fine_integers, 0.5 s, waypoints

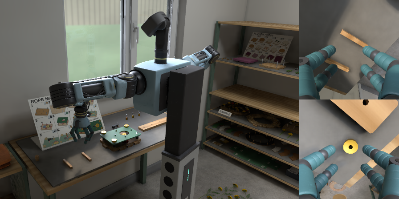R 177 -462 55, -1 0 -100, 46 -89 0, 43, tips 18 -29 131, 19 29 131, -19 28 131, -19 -28 131. L 337 277 125, 0 0 -100, -94 -34 0, 42, tips 18 29 131, 19 -29 131, -19 -29 131, -19 29 131. Base. Camera -686 1075 820, 56 -76 -34, -79 -61 4
17697,-46191,5500,30497,7473,-117,4268,1833,-2948,13139,1857,2940,13094,-1857,2842,13069,-1857,-2846,13075,33696,27732,12533,25734,-18018,-68,4246,1834,2928,13069,1857,-2938,13095,-1857,-2861,13092,-1857,2877,13084,0,0,0

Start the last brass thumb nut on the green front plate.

17243,-46984,4839,30425,7737,4,4233,1833,-2942,13137,1857,2956,13050,-1857,2873,13074,-1857,-2840,13083,33693,27755,12519,25729,-18014,-67,4232,1830,2914,13069,1857,-2928,13094,-1857,-2886,13077,-1857,2887,13077,-1,-1,-2
